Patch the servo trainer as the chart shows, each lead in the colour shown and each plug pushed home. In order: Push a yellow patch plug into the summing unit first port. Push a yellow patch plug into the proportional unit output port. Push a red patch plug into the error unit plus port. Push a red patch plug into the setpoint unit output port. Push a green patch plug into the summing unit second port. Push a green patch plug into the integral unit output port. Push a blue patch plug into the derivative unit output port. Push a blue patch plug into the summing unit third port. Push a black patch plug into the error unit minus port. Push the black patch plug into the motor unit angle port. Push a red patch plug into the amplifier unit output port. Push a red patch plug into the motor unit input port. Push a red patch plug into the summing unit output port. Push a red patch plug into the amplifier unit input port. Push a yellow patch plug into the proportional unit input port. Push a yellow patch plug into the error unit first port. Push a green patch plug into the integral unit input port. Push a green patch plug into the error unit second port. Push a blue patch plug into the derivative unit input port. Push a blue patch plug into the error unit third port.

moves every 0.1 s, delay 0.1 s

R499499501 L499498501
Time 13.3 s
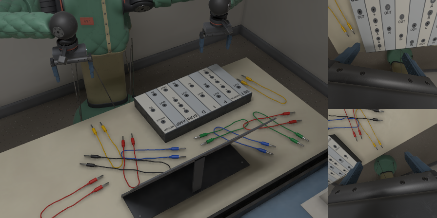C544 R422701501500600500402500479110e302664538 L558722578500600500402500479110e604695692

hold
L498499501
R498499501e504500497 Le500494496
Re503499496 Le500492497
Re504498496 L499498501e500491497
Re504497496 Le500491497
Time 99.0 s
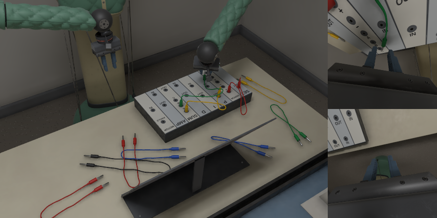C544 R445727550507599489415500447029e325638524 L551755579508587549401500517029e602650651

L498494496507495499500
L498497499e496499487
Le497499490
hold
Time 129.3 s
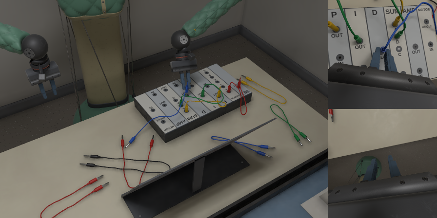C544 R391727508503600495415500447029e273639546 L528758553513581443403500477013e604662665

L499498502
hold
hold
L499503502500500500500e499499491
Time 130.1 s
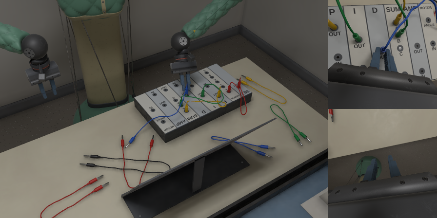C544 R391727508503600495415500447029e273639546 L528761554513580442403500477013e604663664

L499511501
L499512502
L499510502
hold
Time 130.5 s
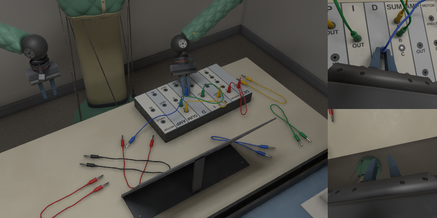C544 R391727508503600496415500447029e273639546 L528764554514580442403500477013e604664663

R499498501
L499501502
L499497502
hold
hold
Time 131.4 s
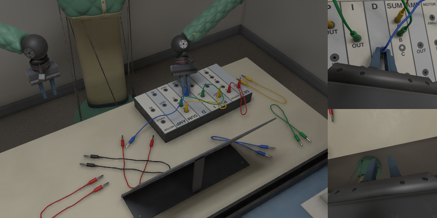C544 R391727508503600495415500447029e273639546 L528764554513581443403500478013e604664663

hold
hold
hold
hold
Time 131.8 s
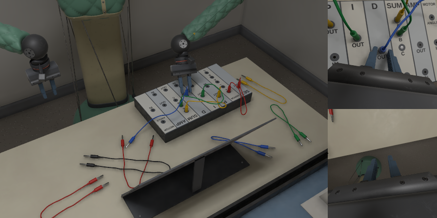C544 R391727508503600495415500447029e273639546 L528764554513581442403500478029e604664663

L500498500
hold
hold
hold
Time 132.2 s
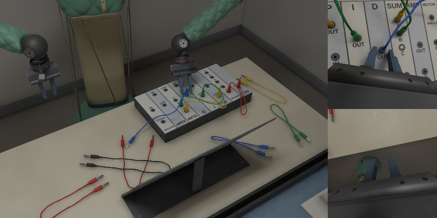C544 R391727508503600496415500447029e273639546 L528764554513581443403500478029e604664663

R510503501504504495500 L497486506
R520507500508507489500 L496472511
R520508500511510486500 L497462514e501488513
R517506500513513484500e499520500 L497454514502499499500e502484513
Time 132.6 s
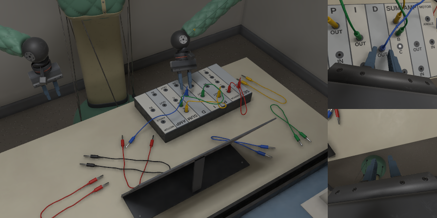C544 R396729507510599501413510452029e274642545 L527758556513581442403500477029e604662667

R516505501514515483500e496521502 L502449510506497497500e502483507
R515505500514515483500e496524502 L511450503511496495500e501483497
R515506500515516484500e497526502 L527460493514497496500e500484495
R515505500515516485500e499526502 L542473485514498499500
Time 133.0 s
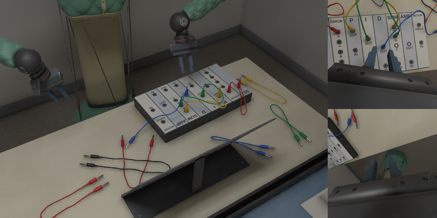C544 R404732507536592516411539476029e271650547 L529737560518585450404506474029e605655672

R516505500516517486500e499525502 L550481480514499503500
R516505501516518486500 L550486480512500506500
R514505501515518487500 L545491483509502508500
R513503501515517488500 L539492484507503508500
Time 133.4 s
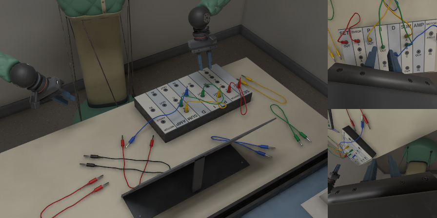C544 R411735507559577524420558510029e269660549 L549729552515594469403507475029e605650675

R514503501515517489500 L531495487504502505500
R514505500516518490500 L524496489501501502500
R513505499516519490500e502520502 L512497495
R513505500516519491500 L503498499500500500500
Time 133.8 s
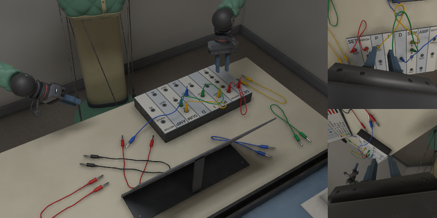C544 R418737506577560522437564545029e267670551 L564727545506597475402500478029e605650676

R513504501516519492500
R513504500516519492500
R513504500516519492500
R513504500516519493500
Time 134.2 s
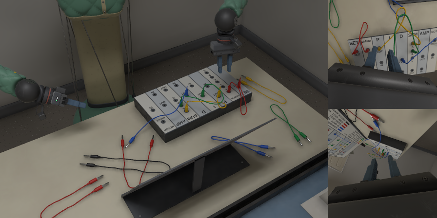C544 R423739506587547513459556572029e267677553 L565727545506597475402500478029e605650676

R513505500516520493500
R513505499516520494500
R513505500517520494500
R513503500516520495500
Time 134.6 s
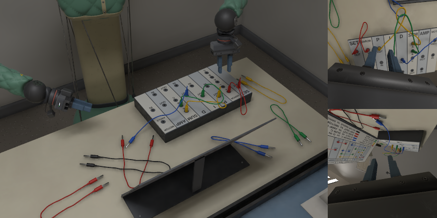C544 R430742505593536494492535593029e268681554 L565727545506597475402500478029e605650676

R513505500516520496500
R513504500515520496500
R513505500515521496500e520500486
R513505499516521497500e522501485
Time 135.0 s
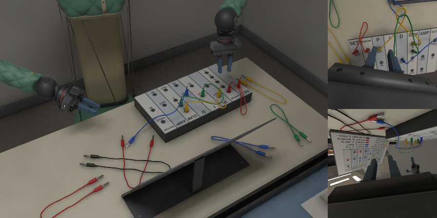C544 R437745505591533474524511597029e273679549 L565727545506597475402500478029e605650676

R513506500516521498500e526500483 L498498501
R512505499515521498500e525501484
R512505500515521498500e528503484
R513505500515522499500e532505483
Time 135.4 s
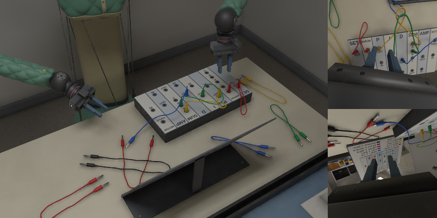C544 R442747504582537457549490586029e282680543 L565727545506597475402500478029e605650676

R513505499514522500500
R513505500514522501500
R513506500514522501500
R513506500514522502500
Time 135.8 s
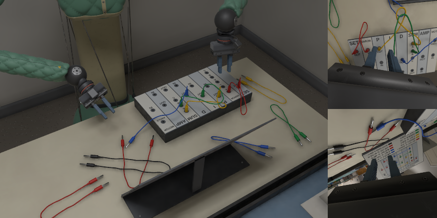C544 R449751503563549440577471557029e294682537 L565727545506597475402500478029e605650676

R513506500513522503500
R513506500513522503500
R514506500513523504500
R514506500512523506500
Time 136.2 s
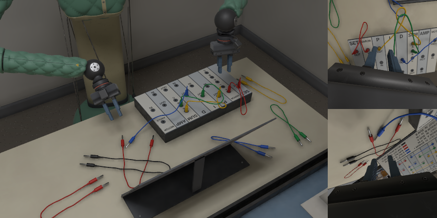C544 R455754503540564435591465521029e311686531 L565727545506597475402500478029e605650676

R514506499511523507500e553507490
R513506499511523507500e553508493
R513506500511522508500e553510496
R513507500511522509500e555511498
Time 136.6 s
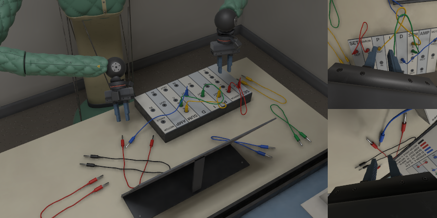C544 R461758502511578439595473482029e332689527 L566727545506597475402500478029e605650676

R514509500510522511500
R515510500509521511500
R516513500507516509500
R514514498504509506500
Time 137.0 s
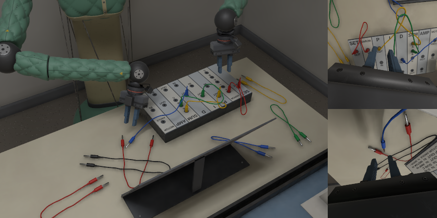C544 R467762502483586452588491453029e354694527 L565727545506597475402500478029e605650676

R507509499502504503500
R501502500
hold
R499498501499500500500
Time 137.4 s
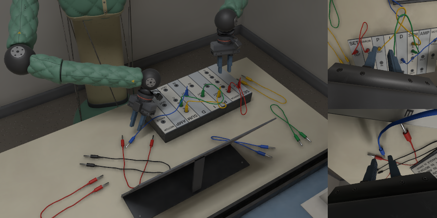C544 R472767501471587460581501442029e363697529 L565727545506597475402500478029e605650676

hold
R499501500501500499500
R495510495504497497500
R491519491507495495500
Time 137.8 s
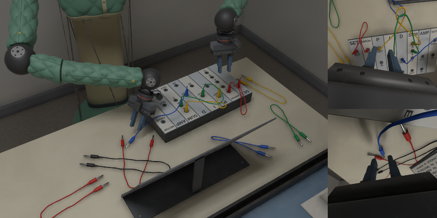C544 R472767501471587460581500442029e363697529 L565727545506597475402500478029e605650676

R490522490506495495500
R491521491504497497500
R495516495502498498500
R498510498
